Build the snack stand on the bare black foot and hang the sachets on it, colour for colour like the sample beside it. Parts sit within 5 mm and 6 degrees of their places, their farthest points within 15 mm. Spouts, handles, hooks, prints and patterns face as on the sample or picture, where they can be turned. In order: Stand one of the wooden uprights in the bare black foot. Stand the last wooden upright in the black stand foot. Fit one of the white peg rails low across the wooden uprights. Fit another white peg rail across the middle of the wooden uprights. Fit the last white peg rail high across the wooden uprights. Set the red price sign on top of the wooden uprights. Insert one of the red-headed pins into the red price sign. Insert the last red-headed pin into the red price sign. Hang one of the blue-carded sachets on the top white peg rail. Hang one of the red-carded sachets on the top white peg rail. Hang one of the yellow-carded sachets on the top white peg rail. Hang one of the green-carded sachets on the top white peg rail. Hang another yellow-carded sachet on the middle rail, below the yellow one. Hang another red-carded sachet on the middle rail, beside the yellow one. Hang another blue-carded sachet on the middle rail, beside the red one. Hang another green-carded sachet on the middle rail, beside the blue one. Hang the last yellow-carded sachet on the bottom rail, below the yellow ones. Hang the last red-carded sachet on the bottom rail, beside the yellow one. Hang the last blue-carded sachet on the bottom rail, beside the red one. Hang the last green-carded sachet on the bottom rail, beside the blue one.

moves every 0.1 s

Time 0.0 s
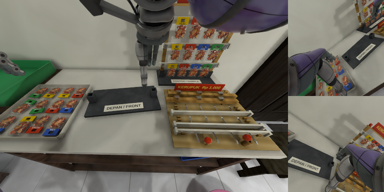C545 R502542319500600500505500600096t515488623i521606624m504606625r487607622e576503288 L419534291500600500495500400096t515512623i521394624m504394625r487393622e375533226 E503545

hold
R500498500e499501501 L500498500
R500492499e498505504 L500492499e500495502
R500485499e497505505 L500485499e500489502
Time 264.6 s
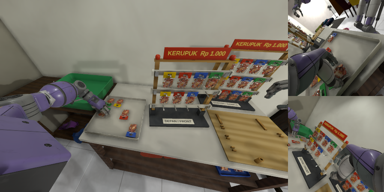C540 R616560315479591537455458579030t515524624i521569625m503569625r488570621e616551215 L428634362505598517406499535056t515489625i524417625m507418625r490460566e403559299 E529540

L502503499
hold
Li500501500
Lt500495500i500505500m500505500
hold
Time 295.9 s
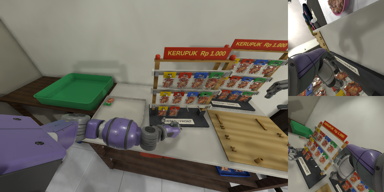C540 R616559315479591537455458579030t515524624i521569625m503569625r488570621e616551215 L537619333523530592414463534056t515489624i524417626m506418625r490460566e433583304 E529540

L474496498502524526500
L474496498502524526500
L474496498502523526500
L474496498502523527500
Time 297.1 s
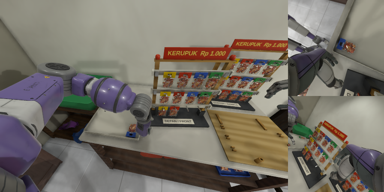C540 R616559315480591537455458579030t515524624i521569625m503569625r488570621e616551215 L506618327546572553549430552056t515489624i524417626m506418625r490460566e431543321 E529540

L477501498503523526500
L476502497503523526500
L476502497503523526500
L476503496503523526500
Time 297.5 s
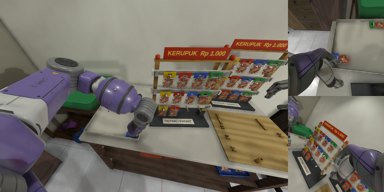C540 R616559315480591537455458579030t515524624i521569625m503569625r488570621e616551215 L495619325533585542585454527056t515489624i524417626m506418625r490460566e437540323 E529540

L476504496503523526500
L477504496502523526500
L479504496502521523500
L484504497502515518500
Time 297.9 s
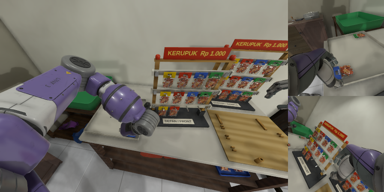C540 R616559315480591537455458579030t515524624i521569625m503569625r488570621e616551215 L484621323513592537599489494056t515489624i524417626m506418625r490460566e445540325 E529540

L489503498502510512500
L494501498501505507500
L498500499
L500500500500500500500
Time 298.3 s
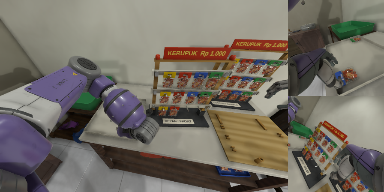C540 R616559315480591537455458579030t515524624i521569625m503569625r488570621e616551215 L481622322506593537599500484056t515489624i524417626m506418625r490460566e449541325 E529540

hold
L500501501
L501504507
L503508515500499500500
L505513523500498500500e504501500
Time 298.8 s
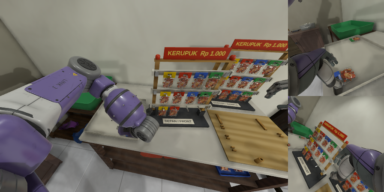C540 R616559315480591537455458579030t515524624i521569625m503569625r488570621e616551215 L482623325506593537599500485056t515489624i524417626m506418625r490460566e449541325 E529540

L505517526500498499500e504502500
L504519519
L501519509
L499516503
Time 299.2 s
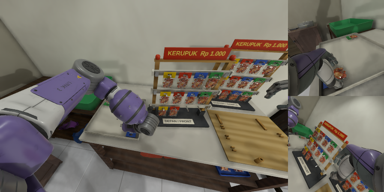C540 R616560315480591537455458579030t515524624i521569625m503569625r488570621e616551215 L483631333506593537599500487056t515489624i524417626m506418625r490460566e451544325 E529540

L498511500
L498506500
hold
hold
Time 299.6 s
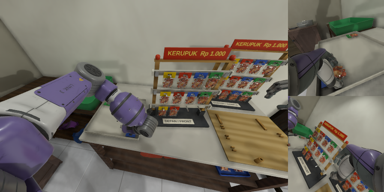C540 R616559315480591537455458579030t515524624i521569625m503569625r488570621e616551215 L482634333506593538599500486056t515489624i524417626m506418625r490460566e451546325 E529540

Lt500497500i500502499m500503500
Lt500495500i500504499m500505500
Lt500495500i500505500
Lt500499500i500500501m499500500
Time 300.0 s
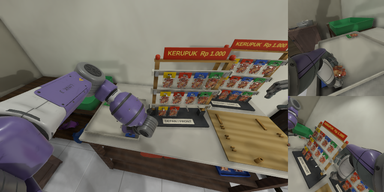C540 R616560315480591537455458579030t515524624i521569625m503569625r488570621e616551215 L482634333506593537599500486050t515486624i524421625m507421625r490460566e451546325 E529540

Lt500496500i500501500m500501500r500500499
Lr500500497
Li500502500m500503500
Lt500496500i500502500r500500497
Lr500499498
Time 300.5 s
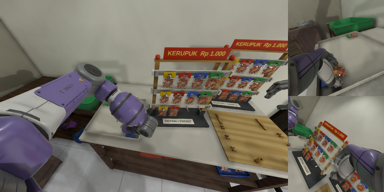C540 R616560315480591537455458579030t515524624i521569625m503569625r488570621e616551215 L482634333506593537599500486049t515485625i524422625m507421625r490459562e451546325 E529540

Lm500503500r500499498
Li500502500
L500499500
L500490500t500495500i500502500m500503500
L502479501499498499500
